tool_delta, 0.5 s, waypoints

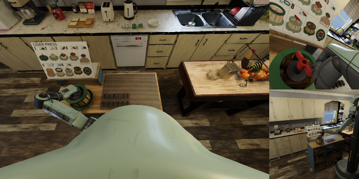R -483 740 380, 2 99 15, 49 -14 86, 0, tips 28 53 97, 23 57 149, 8 52 90, -14 48 80. Base. Camera 1743, 0 87 50, 100 0 0

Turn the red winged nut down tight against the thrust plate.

R565479502500499501500t500501501i499501500m500500500r500500500 B500500500
